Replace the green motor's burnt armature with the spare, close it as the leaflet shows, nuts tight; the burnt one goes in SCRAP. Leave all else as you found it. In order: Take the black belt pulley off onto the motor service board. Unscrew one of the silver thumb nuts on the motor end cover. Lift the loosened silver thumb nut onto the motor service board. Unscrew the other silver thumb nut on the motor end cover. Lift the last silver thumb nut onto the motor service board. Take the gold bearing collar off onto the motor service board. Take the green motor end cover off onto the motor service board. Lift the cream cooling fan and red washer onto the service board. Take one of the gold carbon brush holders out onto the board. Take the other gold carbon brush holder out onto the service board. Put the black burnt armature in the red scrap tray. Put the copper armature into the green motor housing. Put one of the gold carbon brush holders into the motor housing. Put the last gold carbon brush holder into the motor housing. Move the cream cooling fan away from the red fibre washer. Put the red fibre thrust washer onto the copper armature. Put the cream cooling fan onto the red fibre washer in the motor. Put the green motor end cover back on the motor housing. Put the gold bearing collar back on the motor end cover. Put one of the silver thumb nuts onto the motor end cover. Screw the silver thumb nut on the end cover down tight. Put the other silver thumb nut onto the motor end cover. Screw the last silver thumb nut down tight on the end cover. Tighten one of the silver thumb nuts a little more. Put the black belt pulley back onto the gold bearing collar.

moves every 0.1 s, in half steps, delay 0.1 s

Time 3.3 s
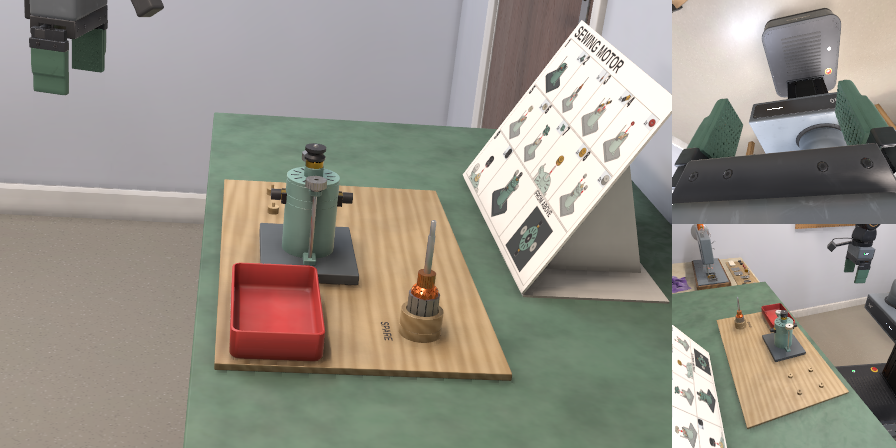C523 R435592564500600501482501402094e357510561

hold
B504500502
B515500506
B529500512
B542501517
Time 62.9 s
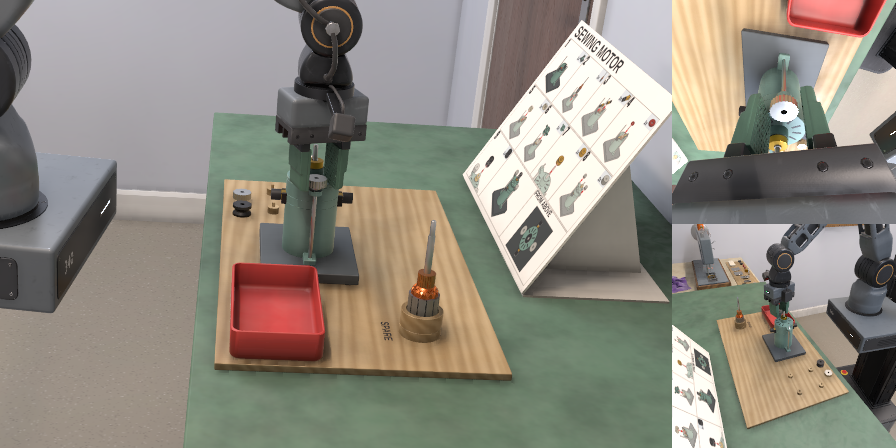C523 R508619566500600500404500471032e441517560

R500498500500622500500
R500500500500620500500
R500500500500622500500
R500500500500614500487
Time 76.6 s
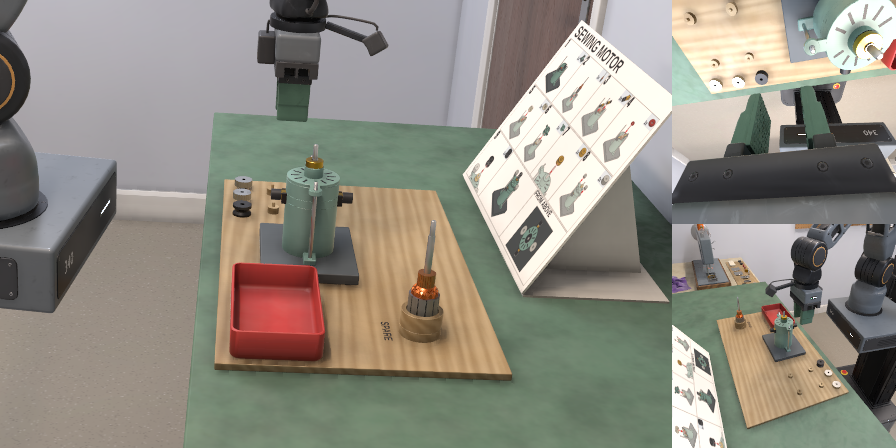C523 R499607594499600501509501400033e432514567

R540490414
R530504434
R518516461
R509514483
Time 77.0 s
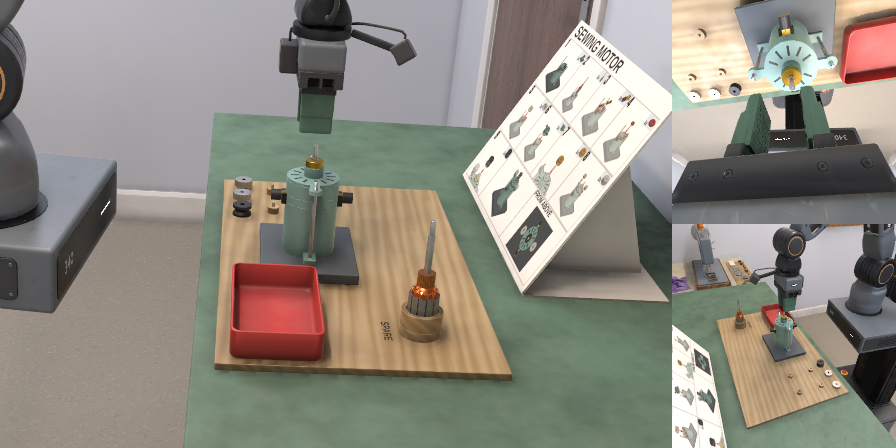C523 R506606578499600501509501400033e434514563

hold
hold
hold
R500512500
R499524498
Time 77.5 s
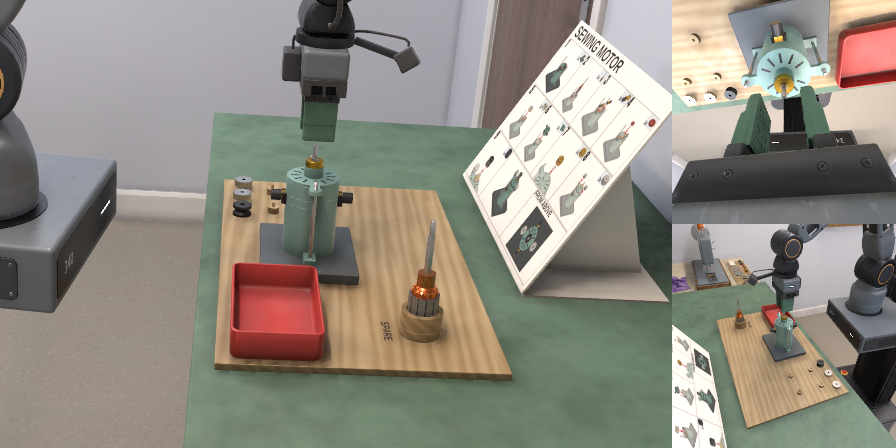C523 R507607577500600500509500400033e435515562

R500536500
R500540500
R500532500
R500520500
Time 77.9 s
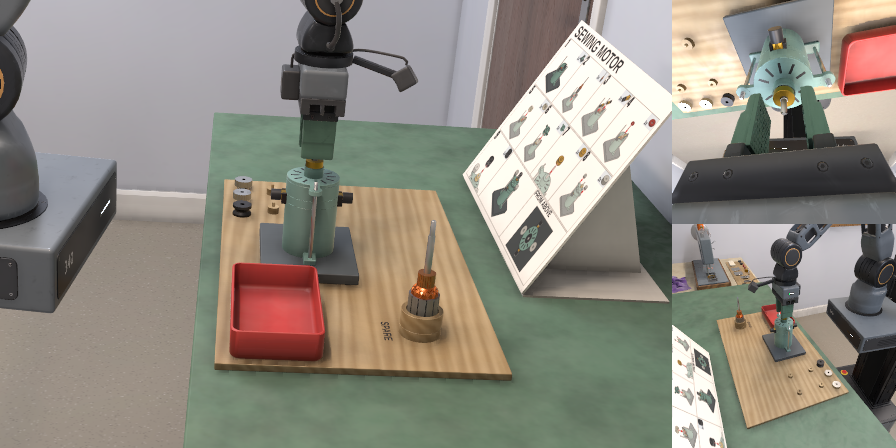C523 R507614577500600500509500400033e438516563

R500508500
hold
hold
R500500500500502500481
hold
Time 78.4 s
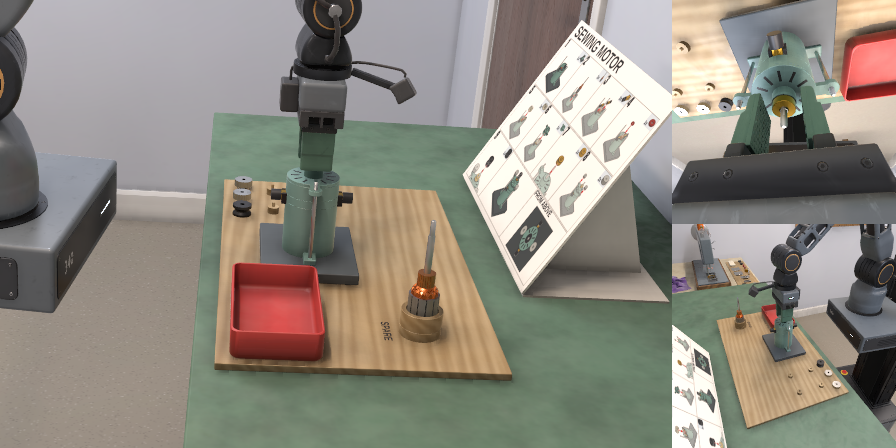C523 R507616577500600500509500400033e440517563

R500500500500500500500
hold
hold
hold
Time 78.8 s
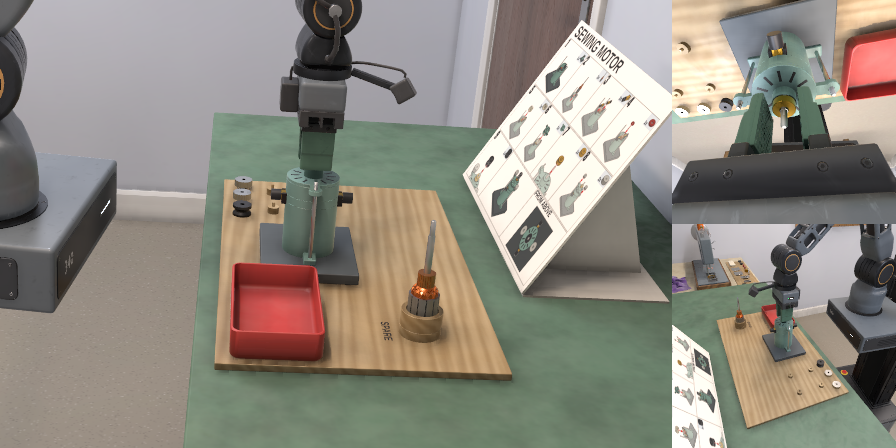C523 R507617577500600500508500400021e440517563

hold
hold
R500500500500500500493
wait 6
R500480500
R500460500
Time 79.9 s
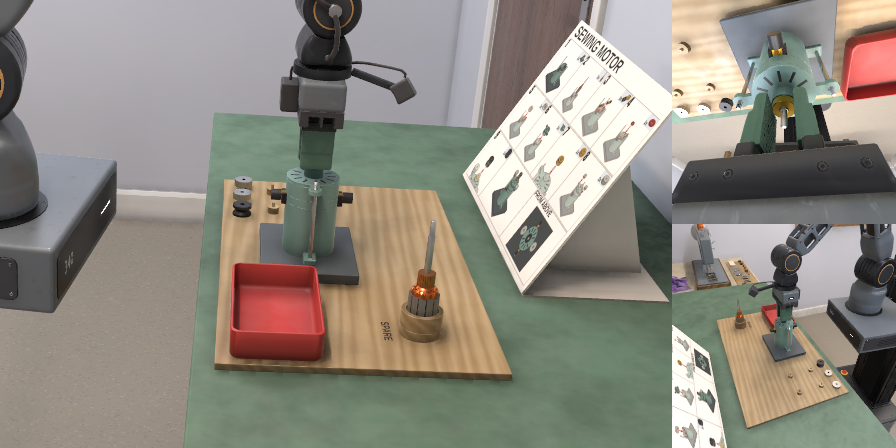C523 R507615577499600500508500400021e439516563

R498444501
R496442505
R489462529
R481490555
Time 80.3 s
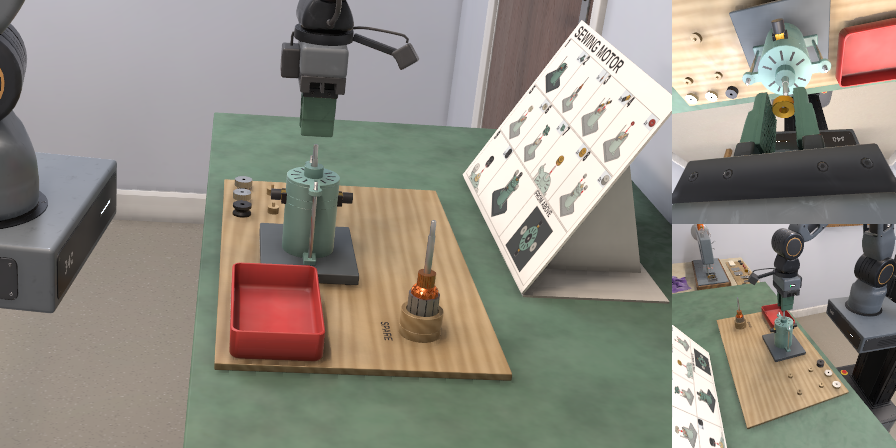C523 R506604580500600500508500400021e433514563

R476522574
R472542585
R470558586
R472566582
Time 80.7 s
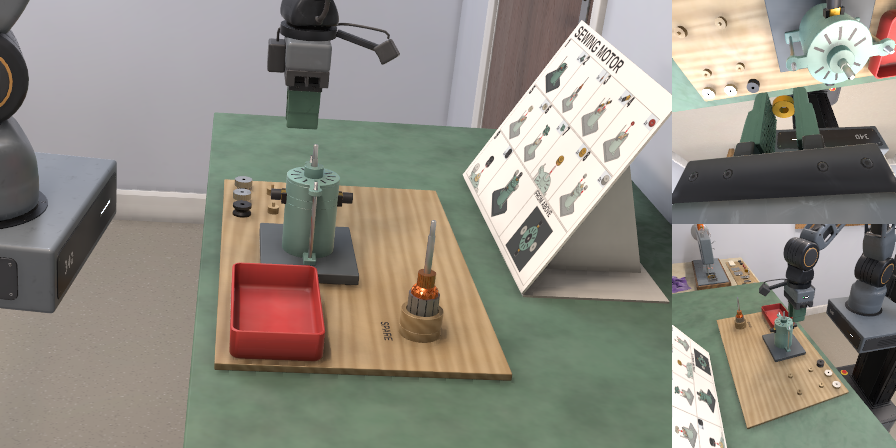C523 R501610594500600500508500400021e434515566

R475574572
R477582565
R482590552
R488590540
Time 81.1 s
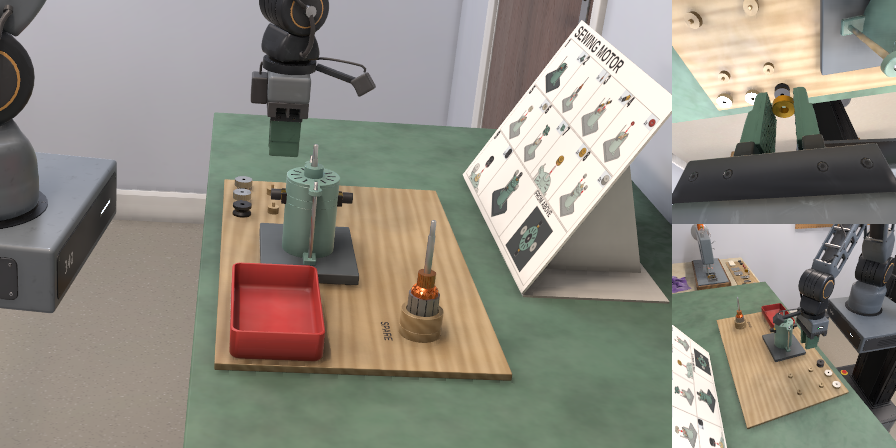C523 R495629610499600500508500400021e443521578

R493574523
R496552511
R498528501
hold
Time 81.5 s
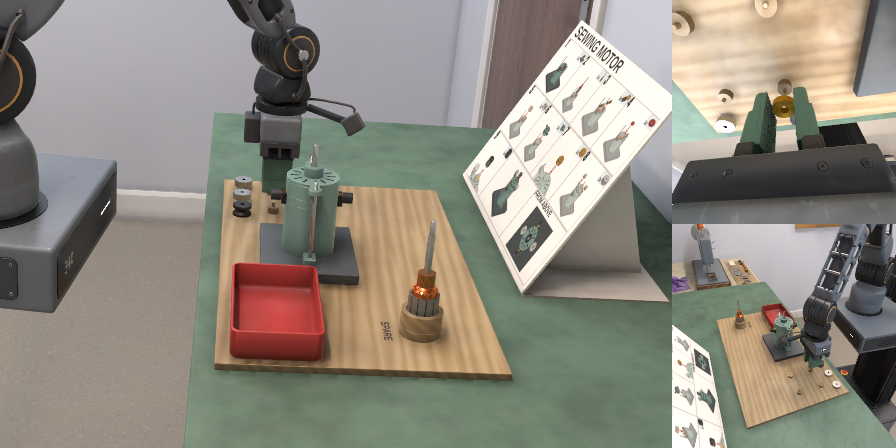C523 R494641614499600500508500400021e449526583

hold
hold
R500510500
R500522500
R500526500
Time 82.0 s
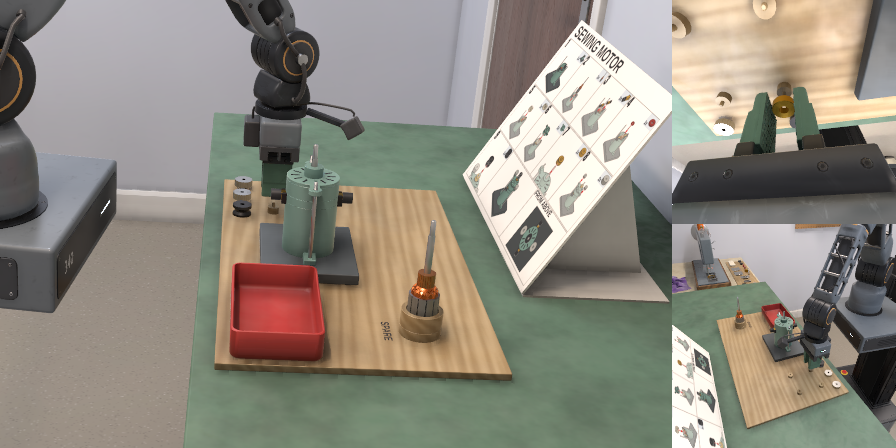C523 R494643613499600500508500400021e450527584

R500522500
R499512498
hold
hold
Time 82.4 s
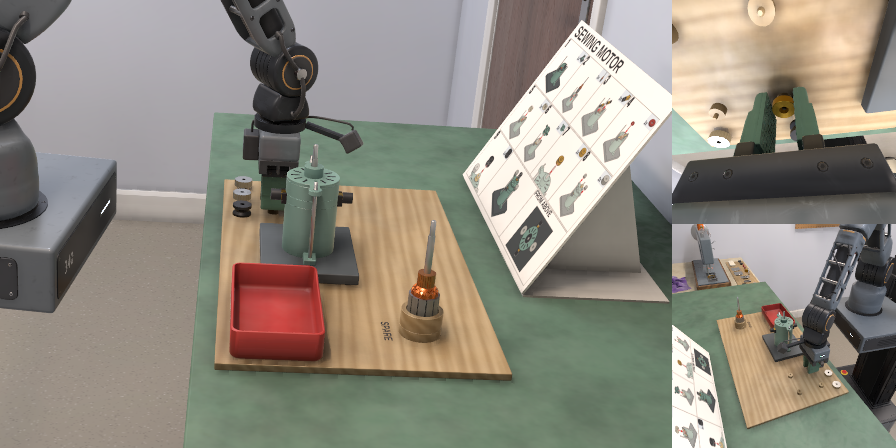C523 R494646613500600500508500400021e451529585

R500502500500500500513
hold
hold
hold
hold
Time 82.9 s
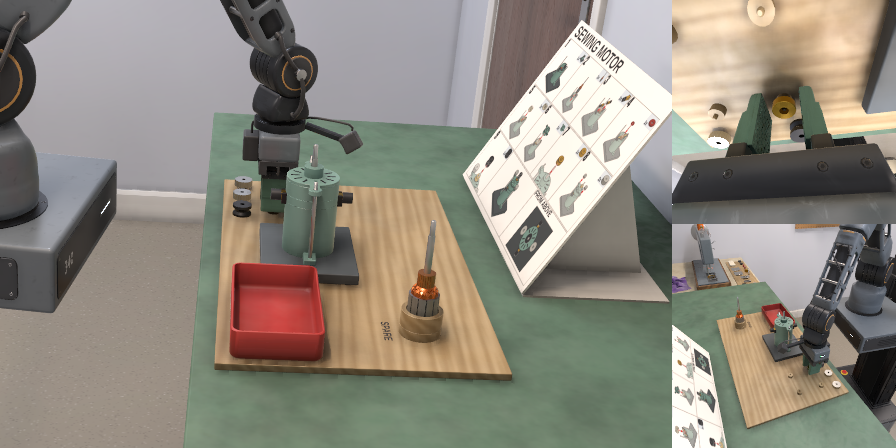C523 R494646613500600500508500400034e452529585

hold
R500490500
R500472500
R501446494
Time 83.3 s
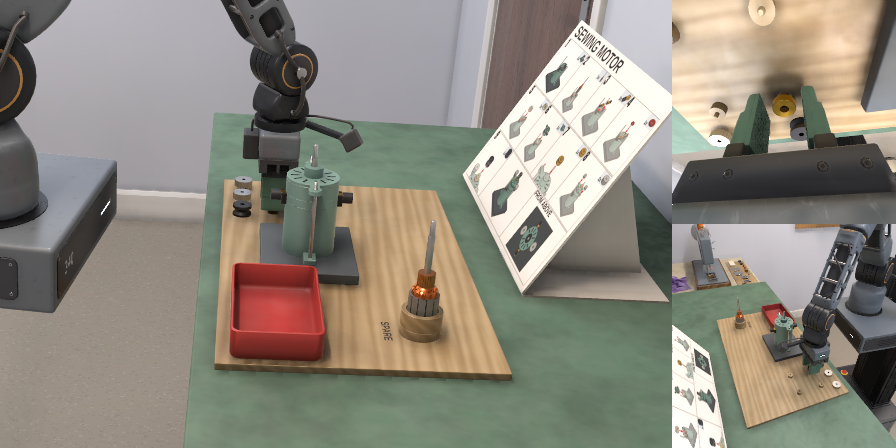C523 R494645614500600500508500400034e451528585

R503420488
R507406477500500500503
R512402466
R516408452
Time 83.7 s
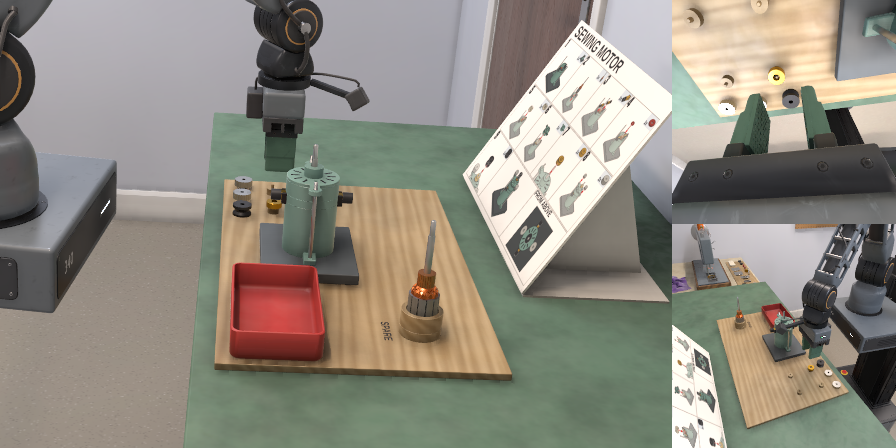C523 R495628610500600500508500400034e443521578

R522416440
R525426428
R529438420
R533454412
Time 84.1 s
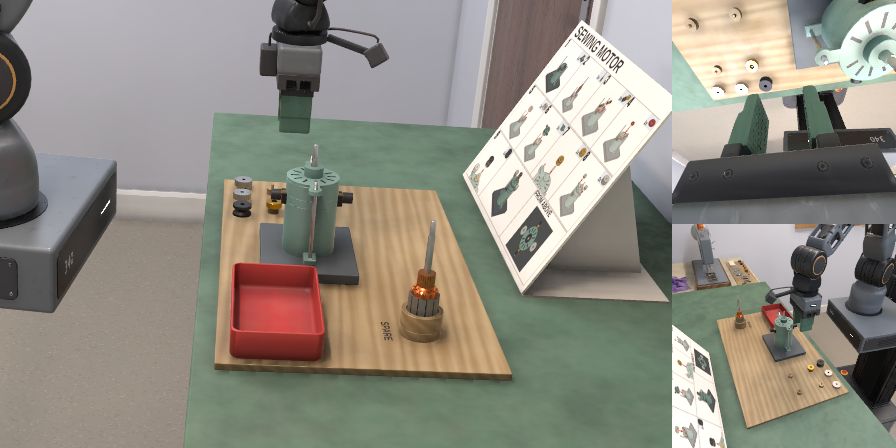C523 R500610597500600501508501400037e435515569

R534470406
R528490418
R519512445
R511520471
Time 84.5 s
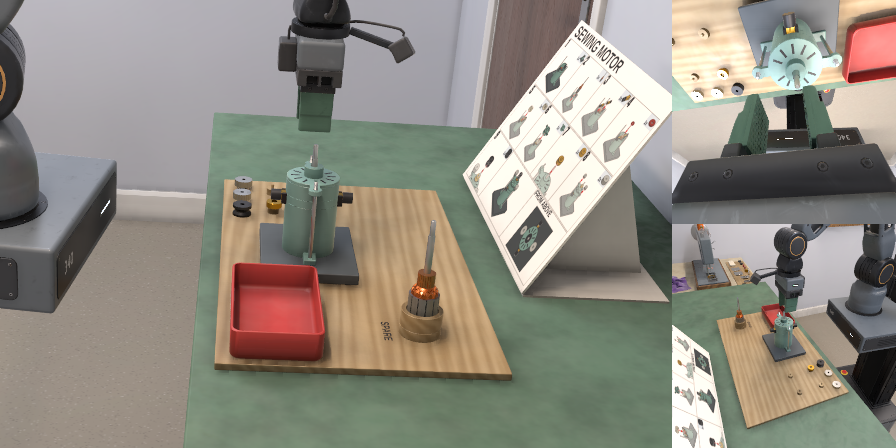C523 R506605579500600501508501400037e433514563

hold
hold
hold
hold
R500516500
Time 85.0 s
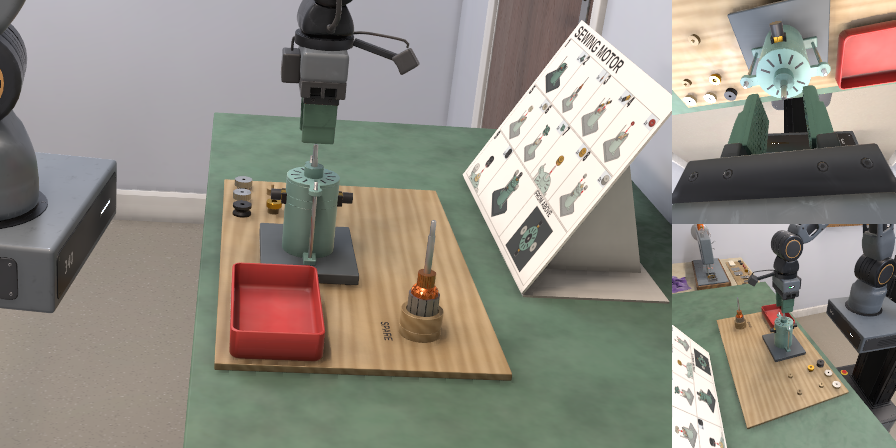C523 R507608577500600501508501400037e435515562

R500532500
R500546500
R500550500
R500540500
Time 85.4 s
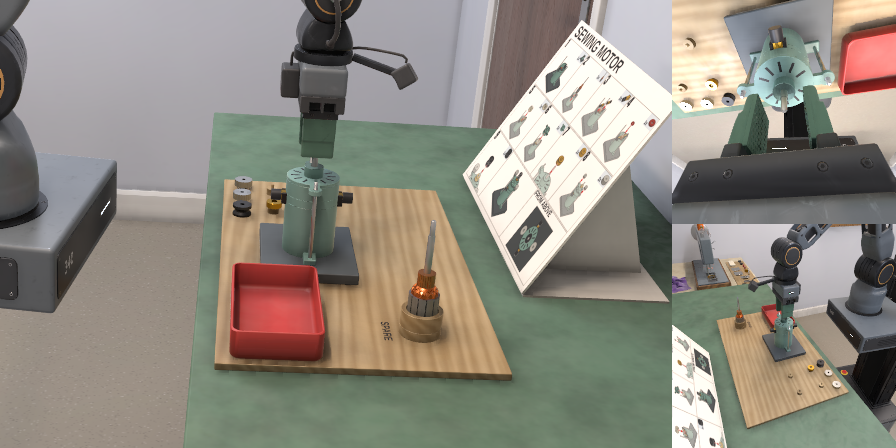C523 R507615577500600500508500400037e440517563

R500524500
R500512500
hold
hold
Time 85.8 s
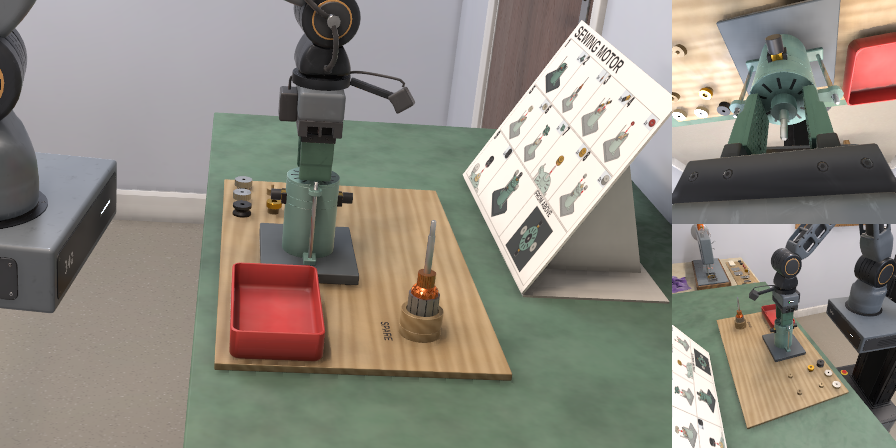C523 R507620577500600500508500400037e442518563

R500498500500500500478
hold
hold
hold
hold
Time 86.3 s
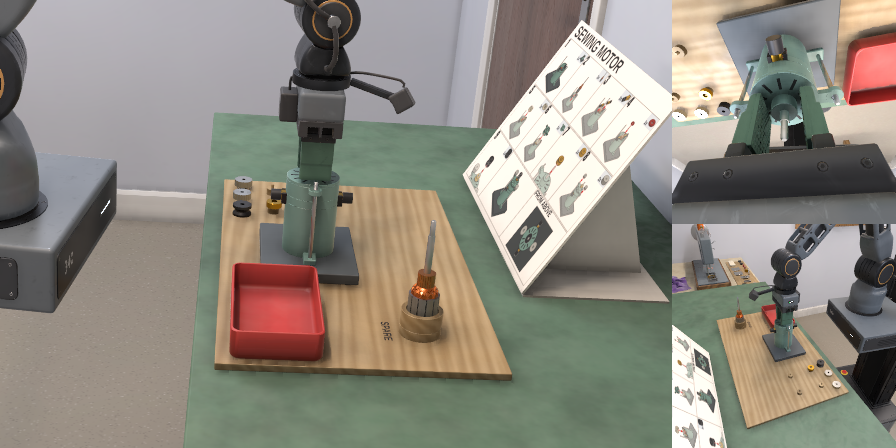C523 R507620577500600500508500400027e441517563

hold
hold
hold
R500482500
R500458500
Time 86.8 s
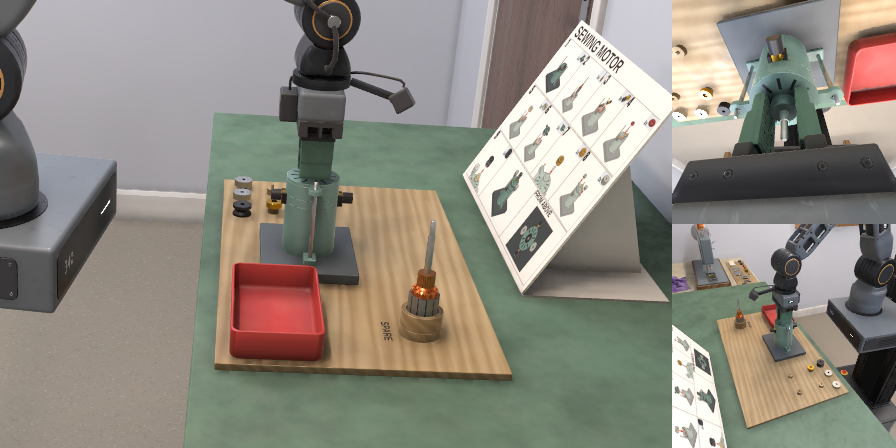C523 R507619577500600500508500400023e441517563

R500426500
R501408502
R512410506
R530432512
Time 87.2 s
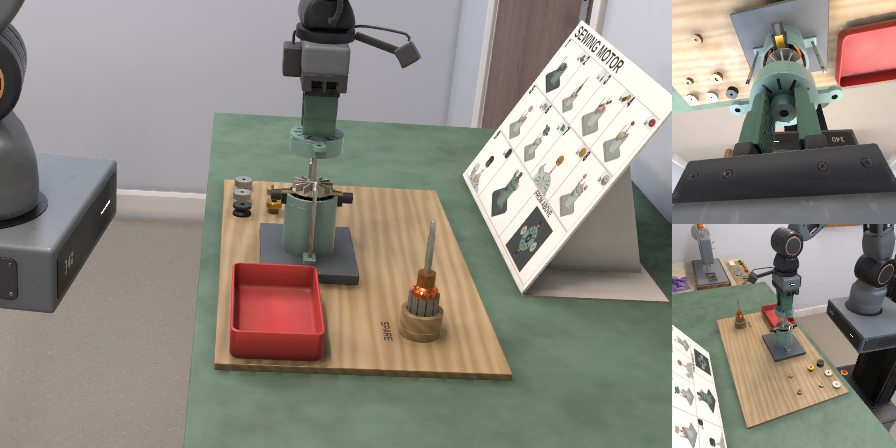C523 R507603578500600501508501400023e434515562

R557474522
R578514533
R586546537
R582564535
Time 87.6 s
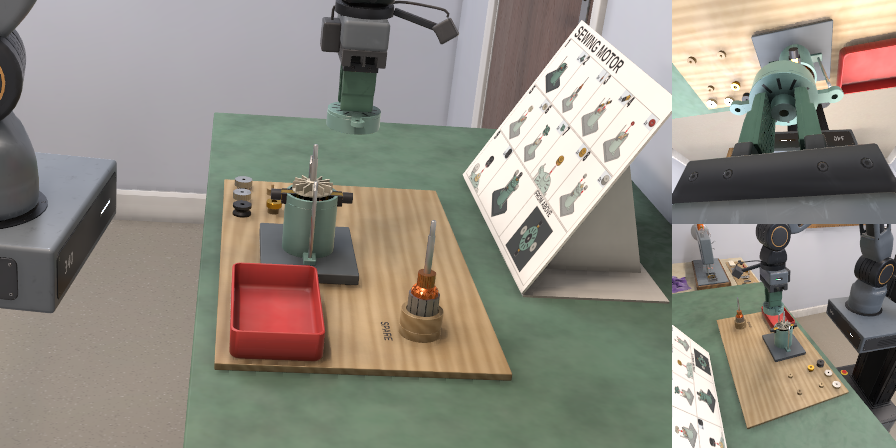C523 R522601584499600500508500400023e446520566

R574574531
R569582528
R561590524
R551594521
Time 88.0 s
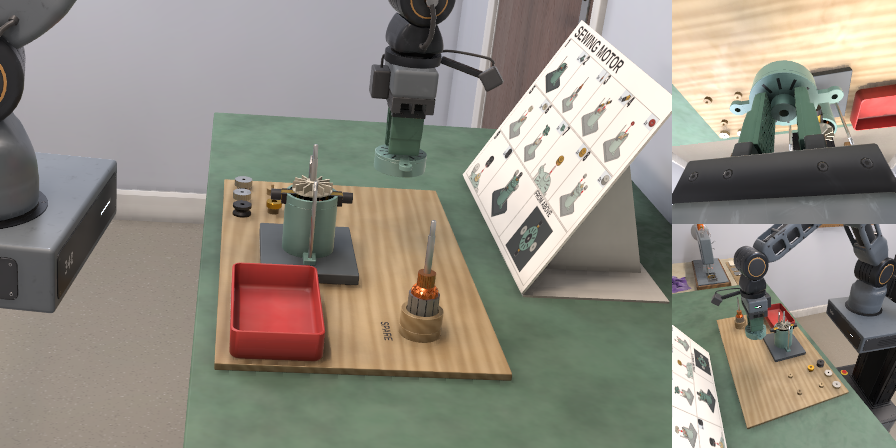C523 R537618590499600500508500400023e463533571

R539598515
R527598512
R514578505
R504552502
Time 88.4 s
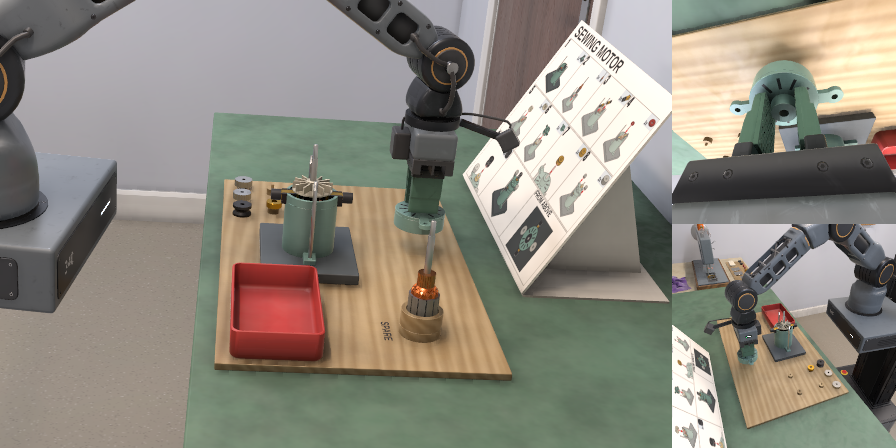C523 R543638593499600500508500400023e473545573

R500532500
R500522500
hold
R499502498
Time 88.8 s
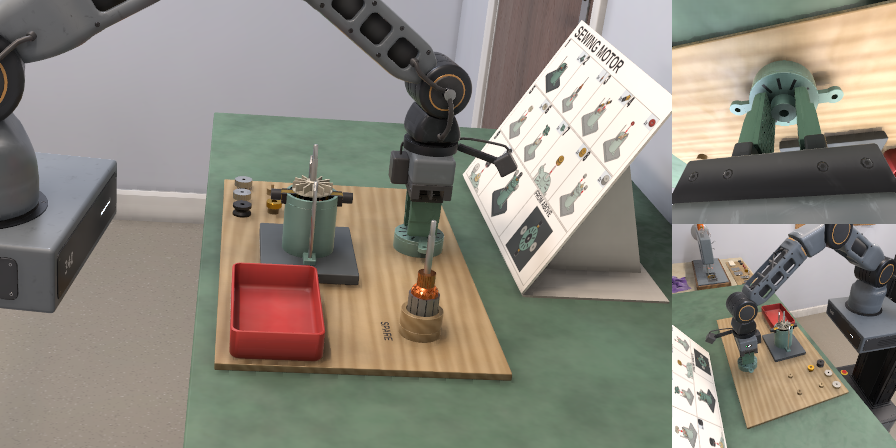C523 R543643593500600500508500400023e474548574

hold
hold
R500502500500500500513
hold
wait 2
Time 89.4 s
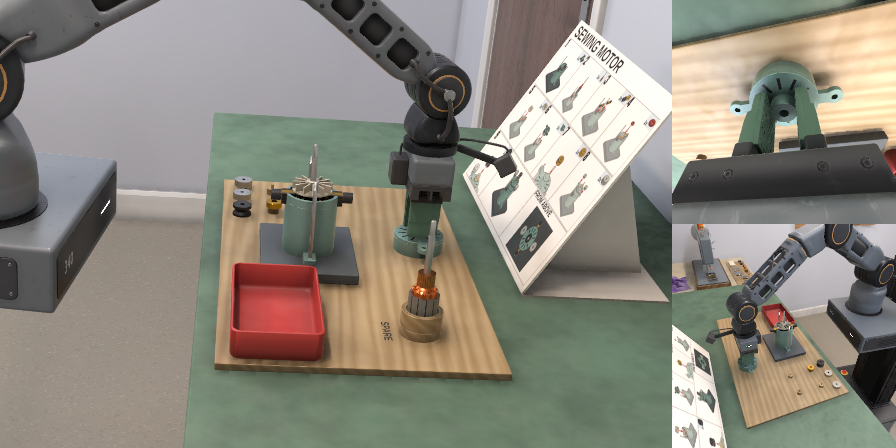C523 R543643593500600500508500400024e474548574

hold
hold
R500496500
R500480500500502500500
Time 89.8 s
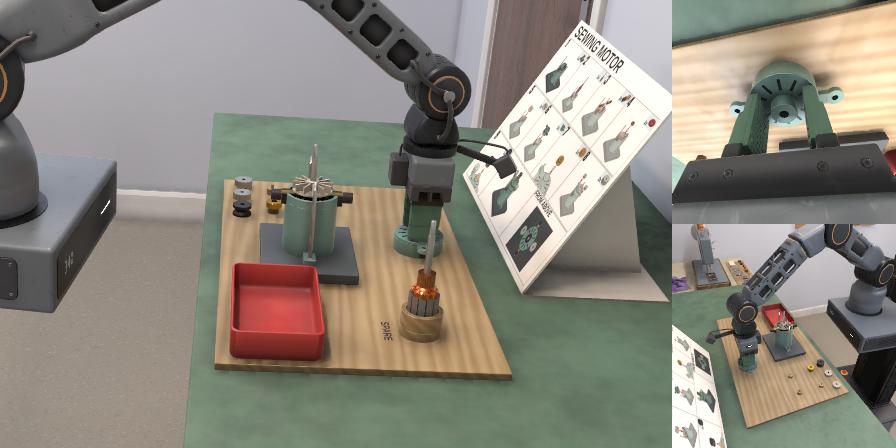C523 R543643593500600500508500400036e474548574

R499460498500508500500
R495434496500520500500
R488412494500530500526
R474404490500536500500
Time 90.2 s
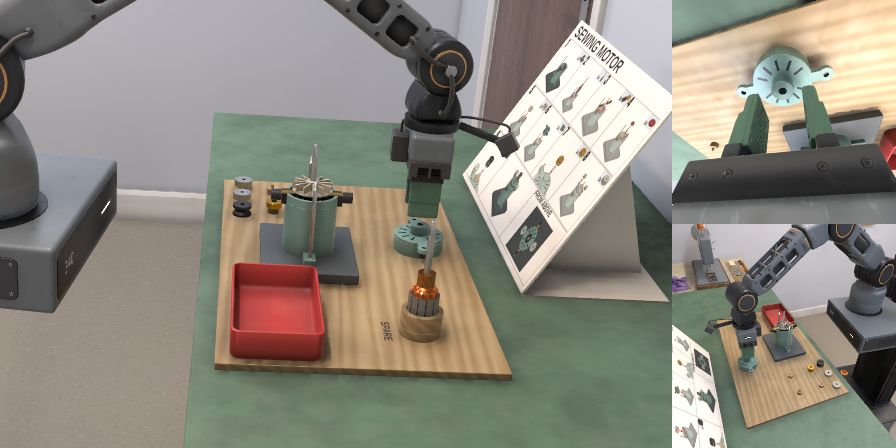C523 R543632592500600500498500400036e471543573

R462408484500538500500
R447418477500540500500
R432428471501540502500
R420444465501538502500
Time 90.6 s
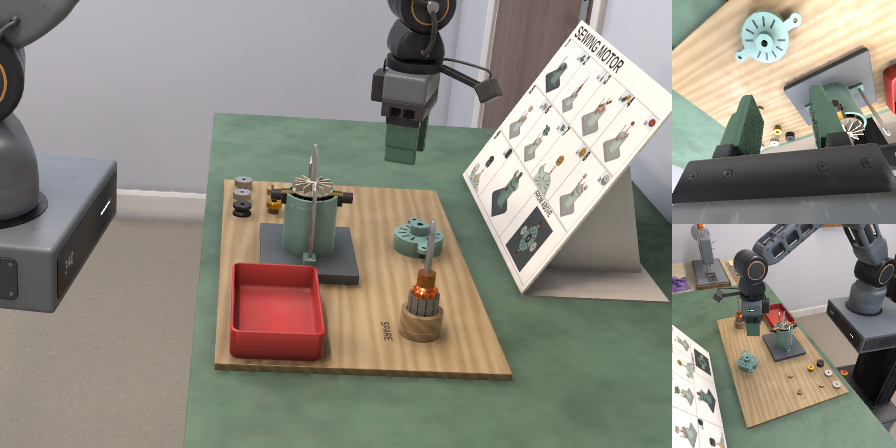C523 R533614589500600501470501405052e460530570

R415460465498536501500
R409476464498538501500
R412490464501536502500
R431504470501528502500
